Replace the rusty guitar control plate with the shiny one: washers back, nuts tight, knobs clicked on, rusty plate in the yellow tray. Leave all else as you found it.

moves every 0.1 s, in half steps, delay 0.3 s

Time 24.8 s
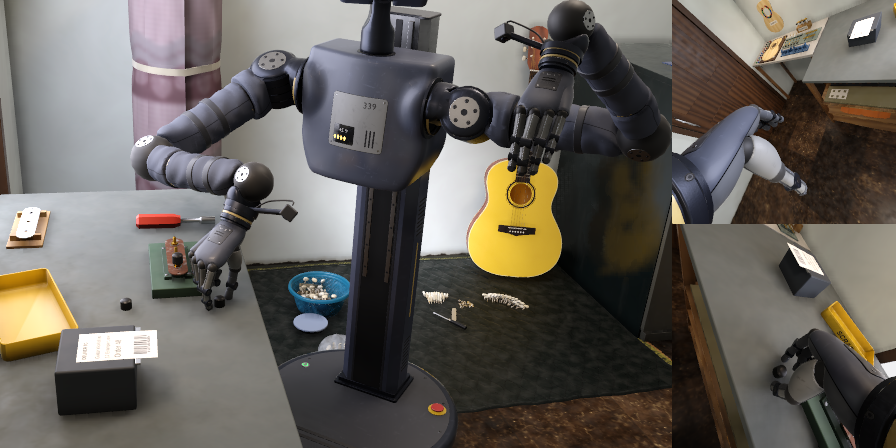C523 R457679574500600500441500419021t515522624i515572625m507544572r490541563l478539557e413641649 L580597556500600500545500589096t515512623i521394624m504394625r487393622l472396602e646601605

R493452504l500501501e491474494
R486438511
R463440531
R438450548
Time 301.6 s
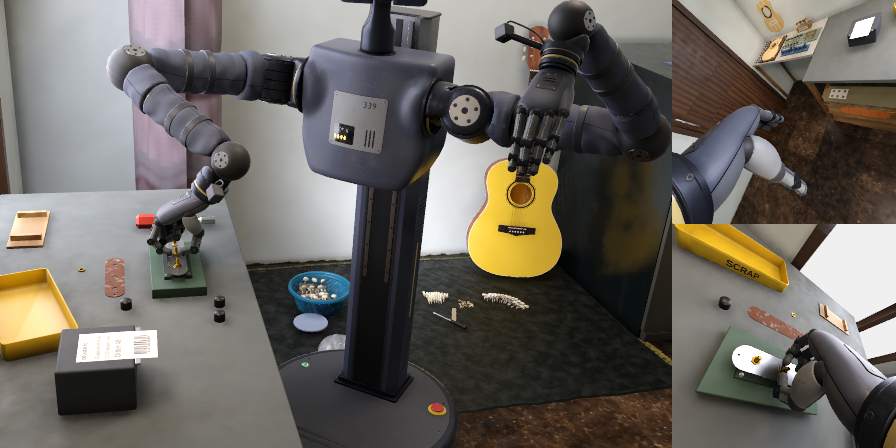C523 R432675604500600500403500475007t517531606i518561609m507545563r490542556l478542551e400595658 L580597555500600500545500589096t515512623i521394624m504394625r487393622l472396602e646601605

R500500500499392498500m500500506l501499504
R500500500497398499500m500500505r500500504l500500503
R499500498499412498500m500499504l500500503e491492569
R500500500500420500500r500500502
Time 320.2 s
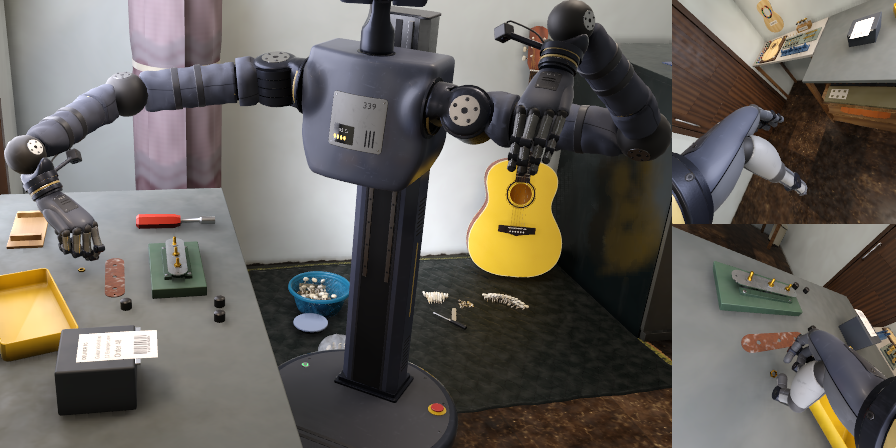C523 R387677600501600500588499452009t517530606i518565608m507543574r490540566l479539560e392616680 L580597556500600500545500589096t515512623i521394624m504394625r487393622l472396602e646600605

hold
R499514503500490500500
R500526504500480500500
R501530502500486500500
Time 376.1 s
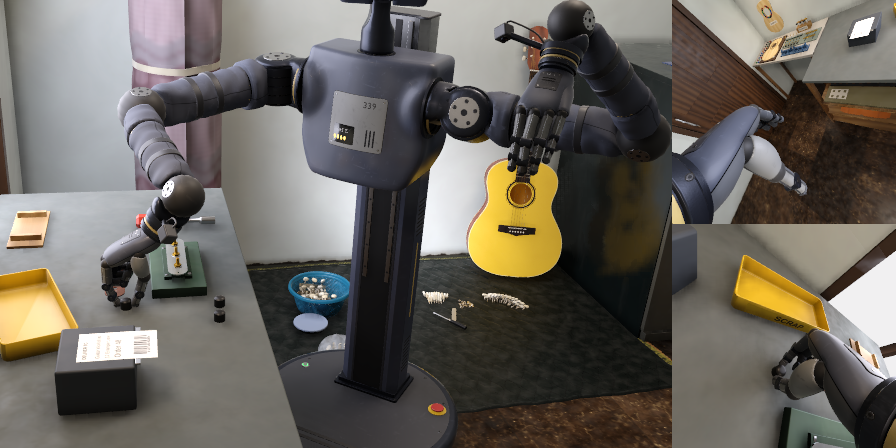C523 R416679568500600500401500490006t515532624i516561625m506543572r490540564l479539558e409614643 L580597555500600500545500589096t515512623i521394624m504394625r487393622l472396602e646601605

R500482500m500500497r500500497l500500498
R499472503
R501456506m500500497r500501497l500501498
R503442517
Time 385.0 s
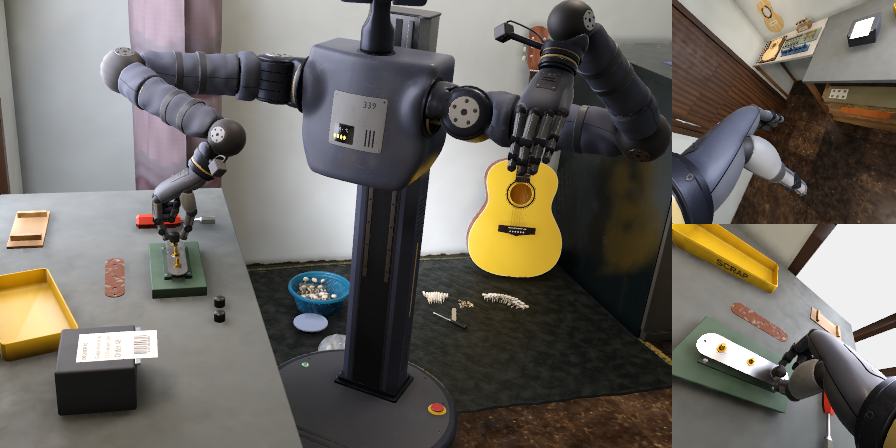C523 R429668616500600500401500485009t515529624i516561626m506544574r490540566l478539560e394601670 L580597556500600500545500589096t515512623i521394624m504394625r487393622l472396602e646601605

R500498500t501509498i501491497m500500497r500500497l501501497
R500494500t501507499i501493498m500500497
R502492499t501507498m500500497r500500497
R502492499t501508498i501492498m500500497r500500497l500500498
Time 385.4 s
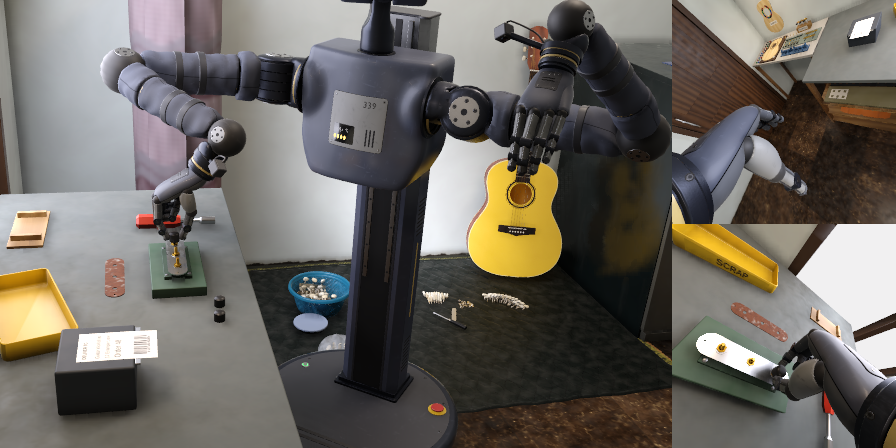C523 R429668616500600500401500485007t515530624i516560625m506544570r490540562l479539556e394601670 L580597556500600500545500589096t515512623i521394624m504394625r487393622l472396602e646601605

Rt501510497i501490497m500500497l500500498
Rt501512497i501488496m500500497r500501497l500500498
R500496500t501513496i502486495m500500497l500501498
Rt502515495i503484494
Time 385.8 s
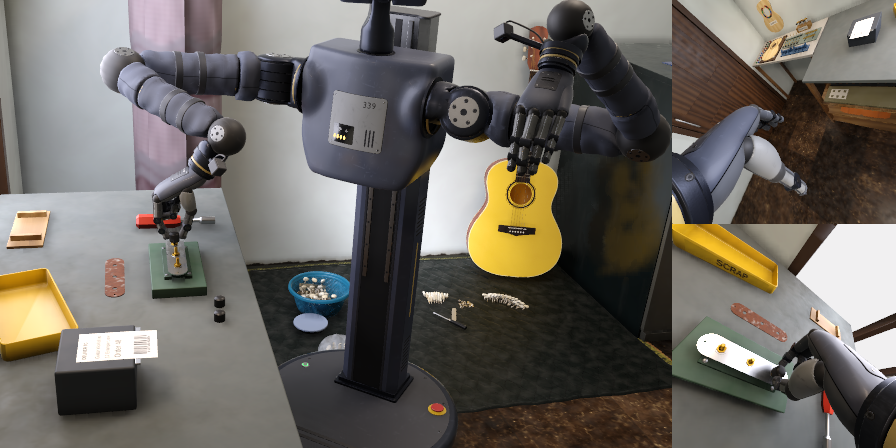C523 R429667616500600500401500485007t515530624i515561626m506544567r490540559l479540553e394601670 L580597555500600500545500589096t515512623i521394624m504394625r487393622l472396602e646601605

Rt501507498i501492498l500501500
Rt500499500i500501500m500500502r500499501l500499501
Rt500498500i499502500m500500502l500499501
Rt500497500i499503500
Rt501497500i500504500
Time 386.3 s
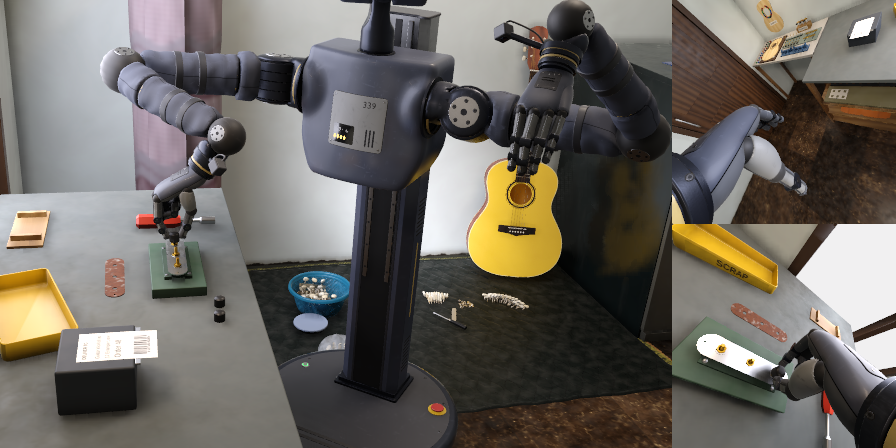C523 R429667616500600500401500485008t514530624i515561626m507544564r490541557l479541552e394601670 L580597555500600500545500589096t515512623i521394624m504394625r487393622l472396602e646601605

Rt501493500i500508500m500500502r500500502l501500502
Rt500496500m500501503l501499504
Rm500501504r500501505l500499503
Rm500501504r500500504
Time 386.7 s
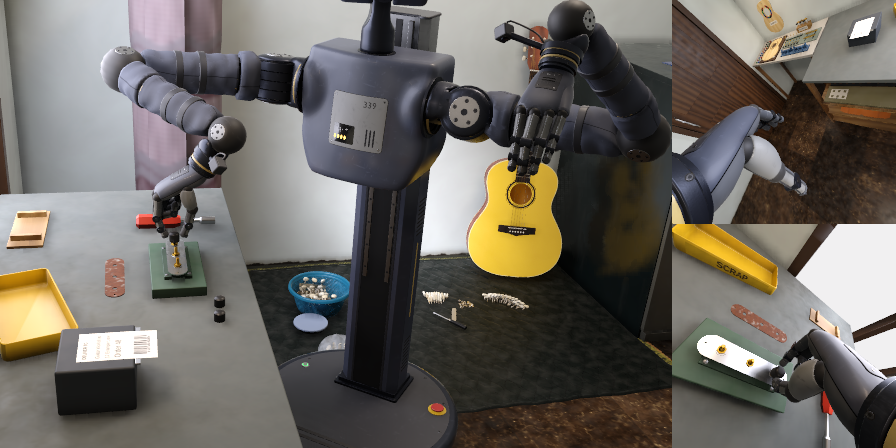C523 R429667616500600500401500485014t515526624i515566626m507544566r490540558l478540553e394600670 L580597556500600500545500589096t515512623i521394624m504394625r487393622l472396602e646601605

Rm500500502r500499503l500500502
R500492500m500500502r500500502
R500478500m500500502r500500502e503482501
R510470489500494500500l500500502
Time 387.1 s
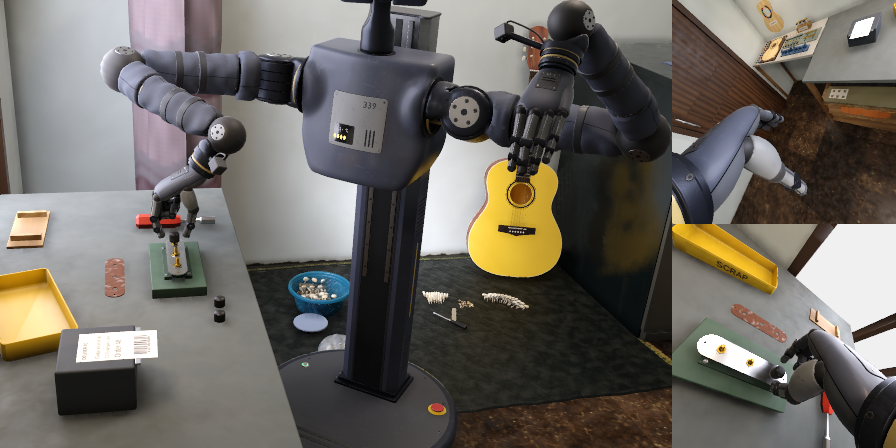C523 R429667616500600500401500485020t515523624i515571626m507545571r491540563l478539556e394601670 L580597556500600500545500589096t515512623i521394624m504394625r487393622l472396602e646601605

R523470469500484500500r499500502
R538478443500474500500m499499501l500500502
R549490424500464500500
R556498415500458500500m500499501
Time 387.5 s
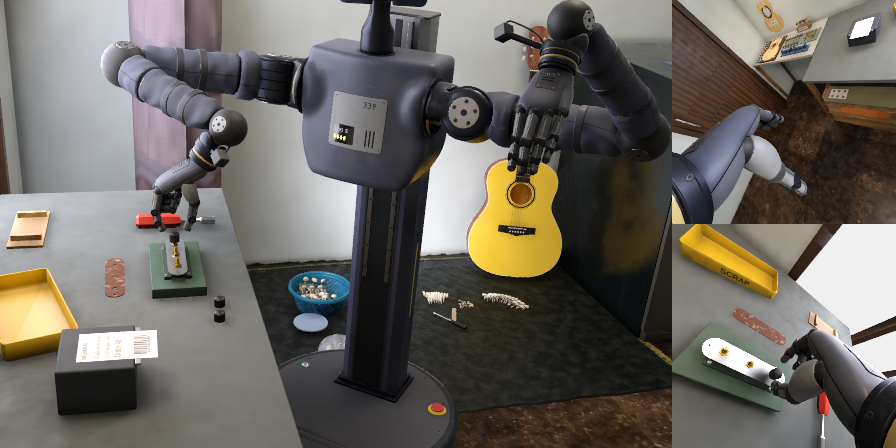C523 R431661613500600500402500480020t515523624i515571626m507545572r490540565l478539558e395597668 L580597556500600500545500589096t515512623i521394624m504394625r487393622l472396602e646601605

R559500413500454500500m500500501e530488443
R560500415500452500500m500500501
R558502416497454499500
R552518420497456499500
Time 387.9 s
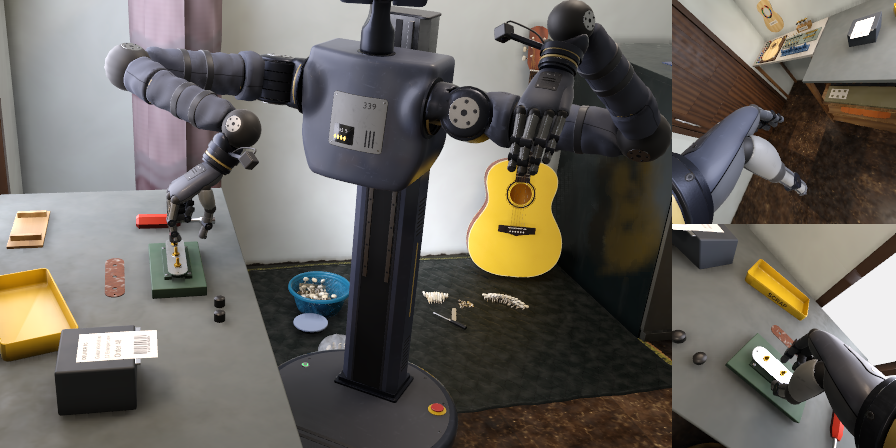C523 R443660595500600501413500451019t515523624i515571626m506544574r490540566l478539560e402595654 L580597555500600500545500589096t515512623i521394624m504394625r487393622l472396602e646601605

R545544432499458498500
R531556452499466498500e516528473
R515552479497476499500e507524489
R504536495497486499500e497516502
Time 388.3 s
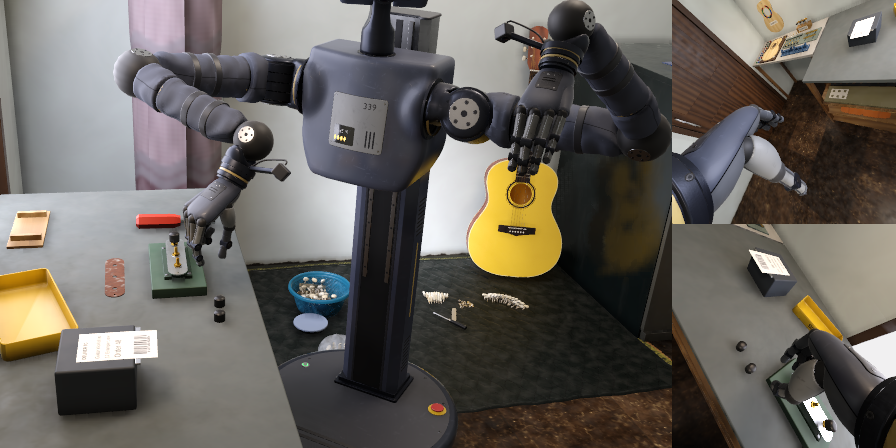C523 R455665577500600501434501425019t515523624i515571626m506544574r490540566l478539560e408598644 L580597555500600500545500589096t515512623i521394624m504394625r487393622l472396602e646601605

R498518501
hold
R498502501500500500500
R500500500
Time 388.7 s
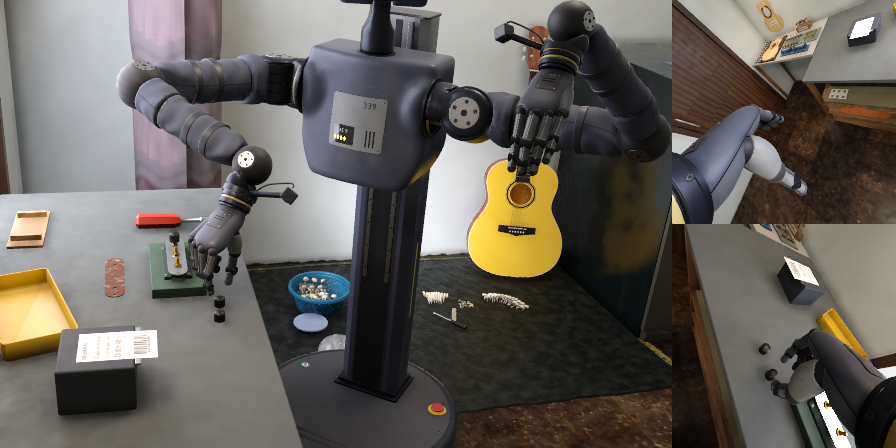C523 R457672574500600500444500417019t515523624i515571626m506544574r490540566l478539560e409601643 L580597556500600500545500589096t515512623i521394624m504394625r487393622l472396602e646601605

hold
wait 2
R501512502
R501524502
R500526500
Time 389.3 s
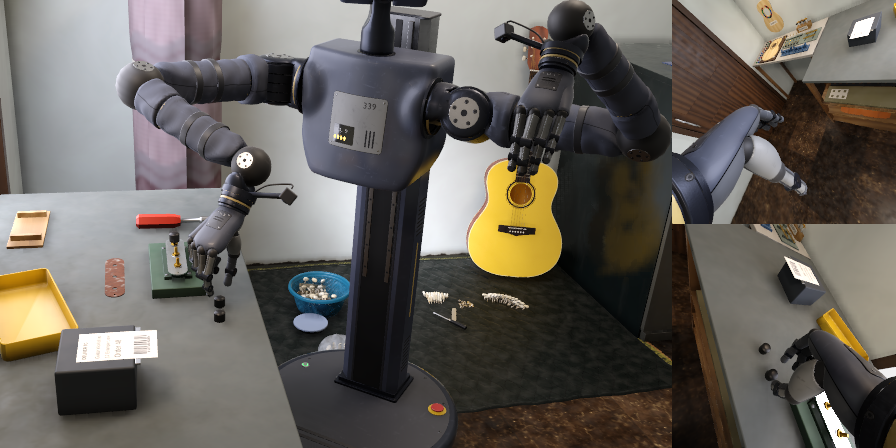C523 R457673574500600500444500417019t515523624i515571626m506544574r490540566l478539560e409601643 L580597556500600500545500589096t515512623i521394624m504394625r487393622l472396602e646601605

R500522500
R501518502
R500512500
R500506500
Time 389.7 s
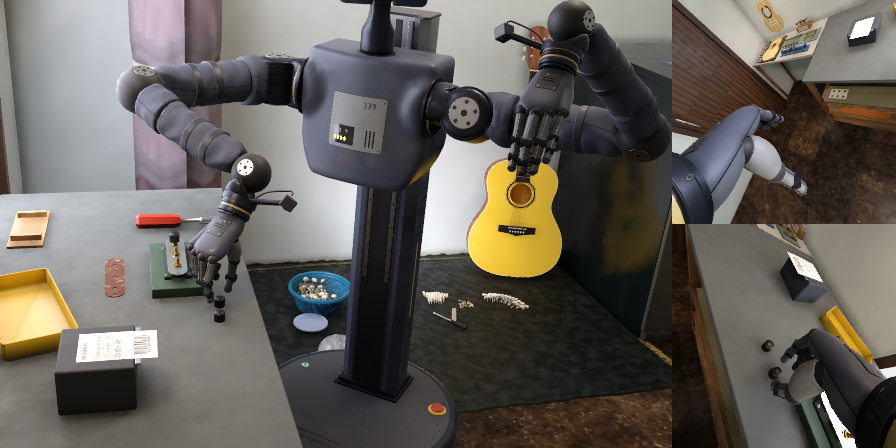C523 R457677574500600500444500417019t515523624i515571626m506544574r490540566l478539560e409605642 L580597555500600500545500589096t515512623i521394624m504394625r487393622l472396602e646601605

hold
hold
Rt501505500i500494500
hold
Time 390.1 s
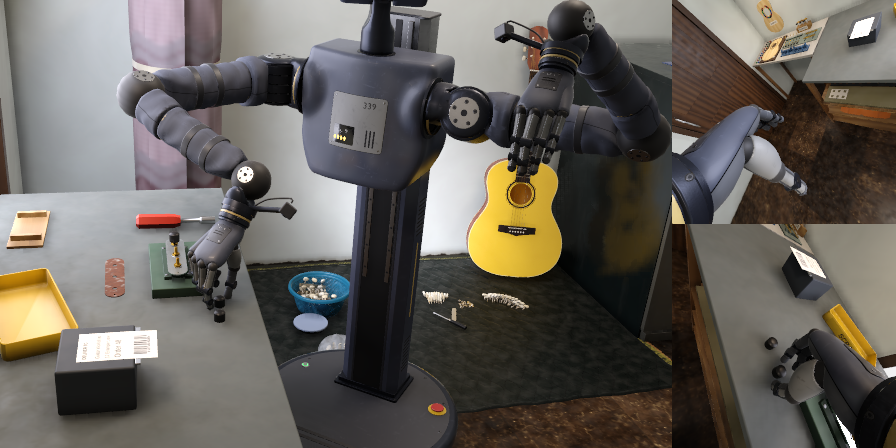C523 R457679574500600500444500417019t515523624i515571626m506544574r490540566l478539560e409606642 L580597555500600500545500589096t515512623i521394624m504394625r487393622l472396602e646601605

Rt500505500i500494500
Rt500504500i500493500
Rt499504500i500493500
Rt500504500i501493500
Rt500501500i500496499
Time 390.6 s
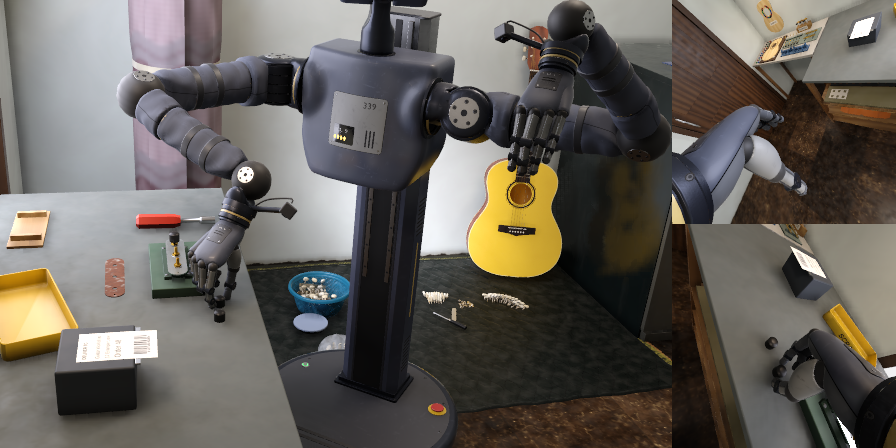C523 R457679574500600500444500417012t515528624i515565626m506544574r490540566l478539560e409606642 L580597556500600500545500589096t515512623i521394624m504394625r487393622l472396602e646601605

Rt501506498i501492497m500500499r500501498l501500499
Rt502512496i502488495m500500497r500500497l501500497
Rt502514496i502488496
R500498500t502515496i502488496m500500497r500500497
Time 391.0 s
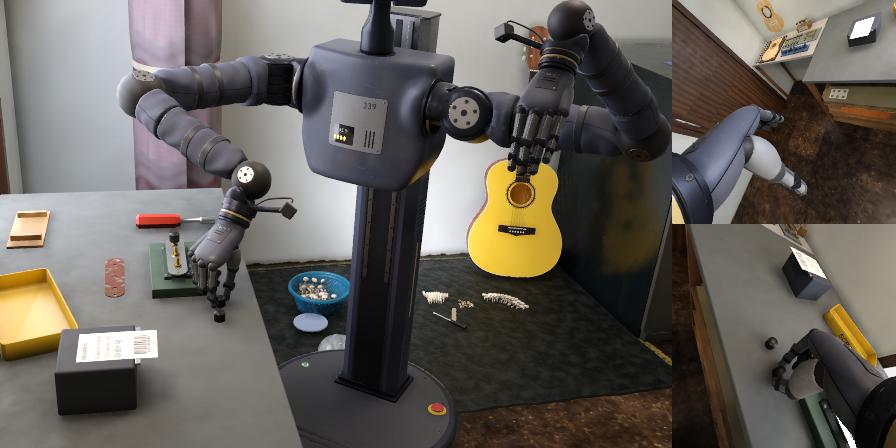C523 R457679574500600500444500417008t515529625i515560626m506544574r490540566l478539560e409606642 L580597556500600500545500589096t515512623i521394624m504394625r487393622l472396602e646601605

R500492500m500500497r500500497l501501497
R500486500m500500497
R500480500t501513496m500500497r500500497
R497464502m500500497r500501497l500500498
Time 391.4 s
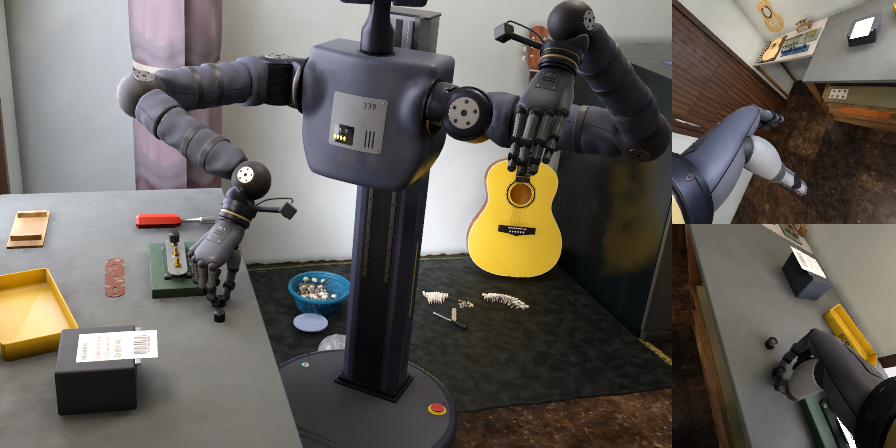C523 R457679574500600500444500417007t515530624i516559625m506544571r490540563l479539557e409606642 L580597556500600500545500589096t515512623i521394624m504394625r487393622l472396602e646601605

R493444507e495464510
R480438524500502500500m500500497r500501497l500500498e480458532
R462444548e463464558
R444462566500502500500m500500497r500501498l500501499e453476579
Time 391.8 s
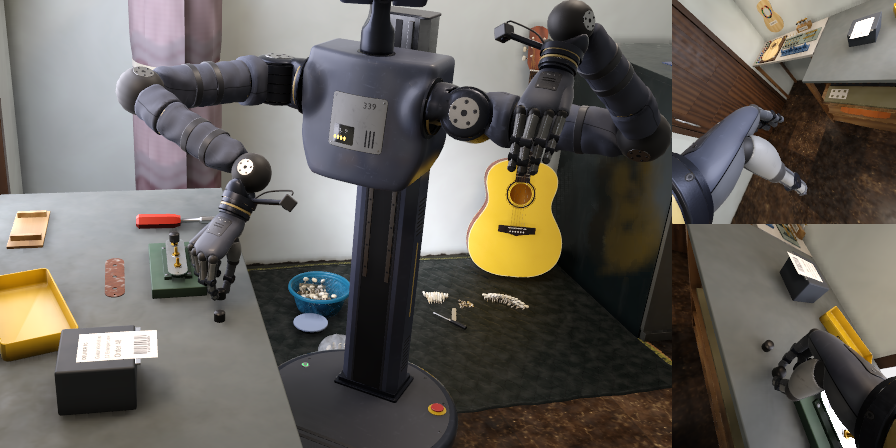C523 R456673575500600500444500417007t515530624i516560626m506544567r490540559l479540554e408601644 L580597555500600500545500589096t515512623i521394624m504394625r487393622l472396602e646601605

R434482575500504500500
R431498579
R433502578503502501500m500501499r500501499l500501499
R445506567503502501500
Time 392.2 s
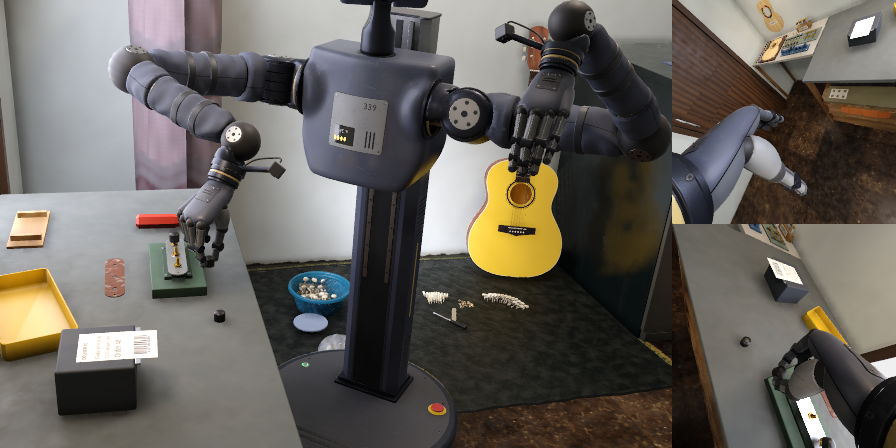C523 R447662586500600499443499418007t515530624i516560626m506544564r490541557l478540552e399596660 L580597556500600500545500589096t515512623i521394624m504394625r487393622l472396602e646601605

R462510548
R478510525e494502535
R492506510
hold
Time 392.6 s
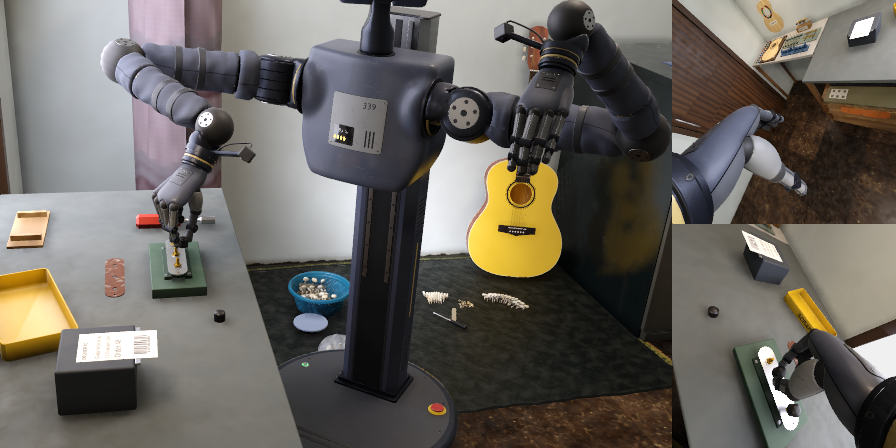C523 R435663601500600500441500419007t515530624i516560626m506545563r490542556l478542551e392598677 L580597556500600500545500589096t515512623i521394624m504394625r487393622l472396602e646601605

R499500498
hold
R498500501
hold
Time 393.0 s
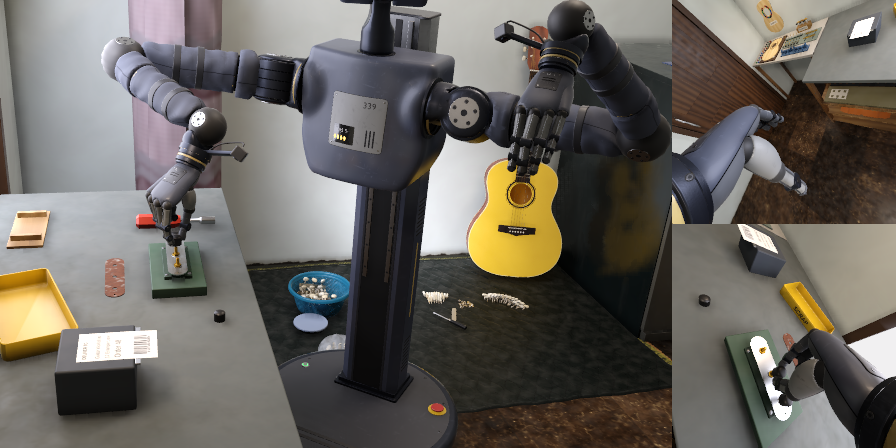C523 R432664604500600500441500419007t515530624i516560626m506545563r490542556l478542551e391598682 L580597555500600500545500589096t515512623i521394624m504394625r487393622l472396602e646601605

hold
Rt503513496r499501500
hold
hold
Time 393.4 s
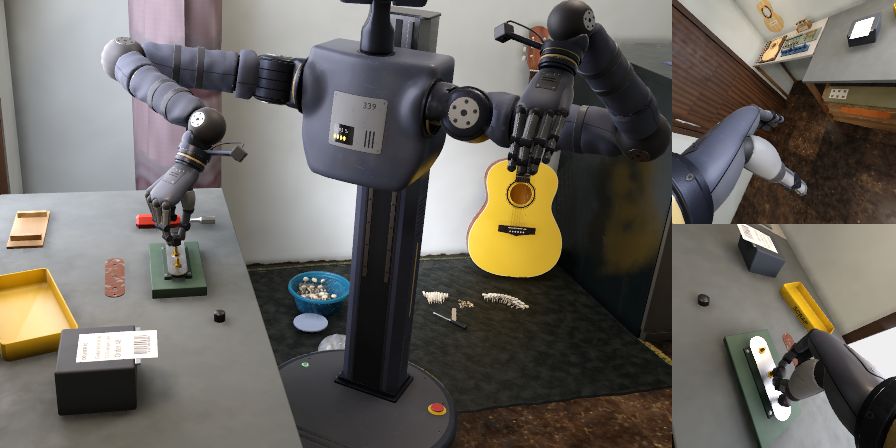C523 R431664604500600500441500419007t515530624i516560626m506545563r490542556l478542551e391598682 L580597556500600500545500589096t515512623i521394624m504394625r487393622l472396602e646601605

R502504499
R502508496
R501510497
R500510500
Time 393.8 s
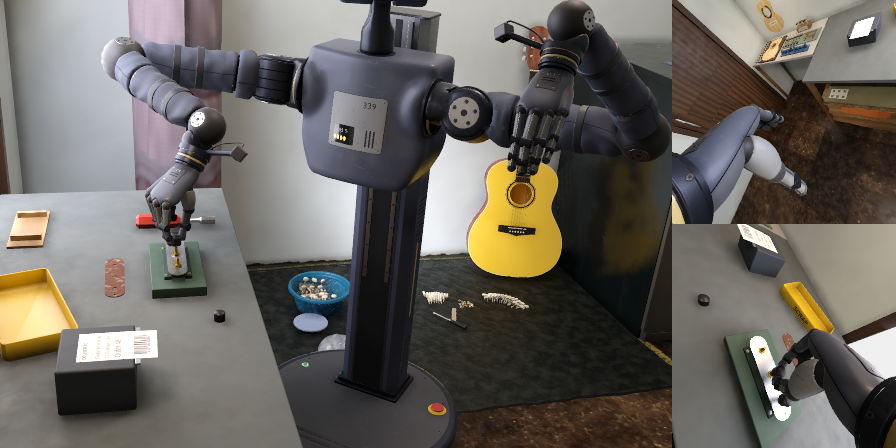C523 R432664604500600500441500419007t516530624i516560626m506545563r489543556l478542551e391598682 L580597556500600500545500589096t515512623i521394624m504394625r487393622l472396602e646601605

R501510502t500513497
R499512503
R498510501
hold
